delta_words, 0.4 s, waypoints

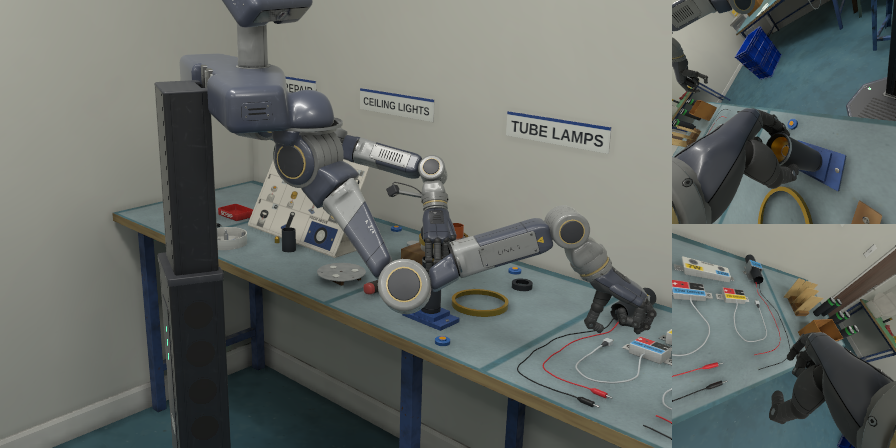R 514 665 1378, 0 100 1, 100 0 -8, 34, tips 15 13 111, 15 81 112, 7 43 74, -10 40 66, -21 39 59. L 227 721 1863, 2 100 -1, 0 1 100, 44, tips 15 -18 124, 23 -77 125, 6 -77 125, -10 -40 65, -21 -40 59. Base. Camera 858, 0 31 95, 100 0 0

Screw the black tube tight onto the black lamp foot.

R right 1 down 1 near 1 ccw 1 close 1t500500500i500500500m500500500r500500499l500500500 L up 1 near 2 ccw 40 open 5t500504500i500499500m500499500r500500501l500501501 B500500500
